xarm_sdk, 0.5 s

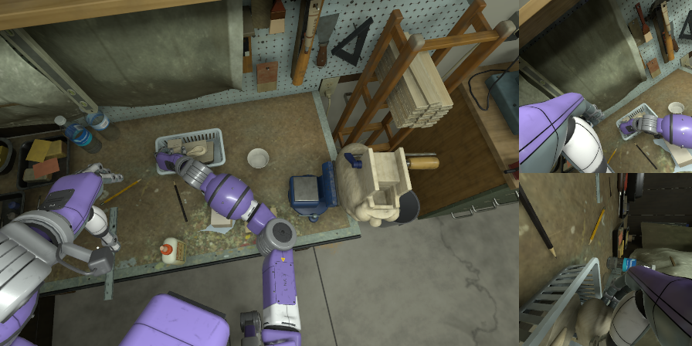R 734 41 90, 82 -3 -56, 3 100 -2, 44, tips 15 14 124, 24 74 125, 7 73 125, -10 42 56. L 419 32 523, 0 0 -100, -100 0 0, 96, tips 15 12 123, 21 -106 124, 4 -106 125, -13 -107 122. Camera 273 -194 983, 34 -5 -94, -17 -98 -1
right.set_servo_cartesian([734.1, 40.9, 90.2, -178.3, 55.6, 179.7])
right.set_gripper_position(393)
right.move_thumb(15.0, 14.1, 124.5)
right.move_index(23.7, 74.4, 125.3)
right.move_middle(6.7, 72.5, 125.3)
right.move_ring(-10.2, 42.3, 55.8)
left.set_servo_cartesian([418.6, 32.5, 523.2, -179.9, 0.0, -89.9])
left.set_gripper_position(850)
left.move_thumb(15.0, 12.0, 123.1)
left.move_index(21.1, -105.7, 124.2)
left.move_middle(4.0, -106.2, 125.3)
left.move_ring(-12.5, -106.9, 121.5)

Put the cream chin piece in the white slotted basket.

right.set_servo_cartesian([733.3, 43.3, 78.7, -179.1, 55.9, 179.1])
right.set_gripper_position(261)
right.move_thumb(15.8, 31.9, 121.7)
right.move_index(22.7, 64.8, 123.4)
right.move_middle(6.3, 62.6, 122.4)
left.set_servo_cartesian([418.4, 32.4, 523.2, -179.9, 0.0, -89.9])
